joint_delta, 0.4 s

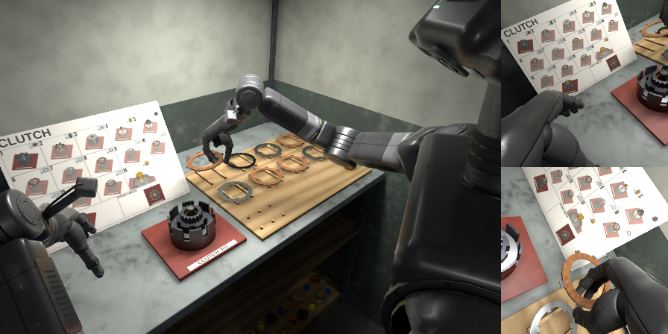R joints 63 39 -33 92 50 -93 15, 586 -267 894, -10 -6 -99, 97 23 -11, 16, tips 14 31 124, 24 61 125, 6 62 125, -10 42 56, -22 42 51. L joints 59 22 -19 84 58 -91 4, 593 147 901, -17 -30 -94, -87 49 0, 96, tips 15 12 123, 21 -106 124, 4 -106 125, -13 -107 122, -28 -104 102. Torso joints 210. Base. Camera 132 371 1349, 41 -74 -52, -87 -50 2

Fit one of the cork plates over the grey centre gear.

R517472482495575489373485t501512496i499494498m500495498r500500500l501500500 B500500500
